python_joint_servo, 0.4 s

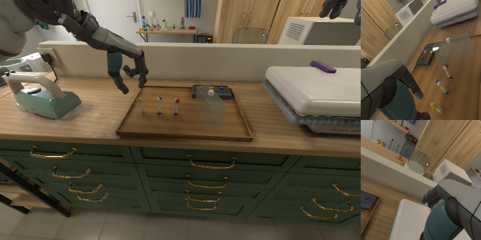R joints 149 48 -75 104 -98 97 -126, 729 -185 321, 0 0 -100, 100 0 0, 119, tips 21 -14 152, 30 130 154, 6 130 155. L joints 142 79 -86 126 92 -69 19, 617 305 127, 2 0 -100, -86 50 -2, 19, tips 21 -29 153, 23 -83 155, 9 -54 93. Torso joints 284. Camera 256 27 343, 73 24 -64, 31 -95 0
right.servo_j([2.597, 0.834, -1.305, 1.811, -1.712, 1.686, -2.195])
right.gripper.move(0.119)
right.move_thumb(0.021, -0.014, 0.152)
right.move_index(0.030, 0.130, 0.154)
right.move_middle(0.006, 0.130, 0.155)
left.servo_j([2.481, 1.385, -1.494, 2.197, 1.607, -1.199, 0.327])
left.gripper.move(0.019)
left.move_thumb(0.021, -0.029, 0.153)
left.move_index(0.023, -0.083, 0.155)
left.move_middle(0.009, -0.054, 0.093)
torso.move(0.284)

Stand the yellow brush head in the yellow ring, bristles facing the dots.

right.servo_j([2.598, 0.833, -1.306, 1.811, -1.713, 1.688, -2.194])
left.servo_j([2.477, 1.397, -1.492, 2.199, 1.621, -1.202, 0.313])
left.gripper.move(0.017)
left.move_thumb(0.021, -0.031, 0.153)
left.move_index(0.023, -0.081, 0.155)
left.move_middle(0.009, -0.055, 0.093)
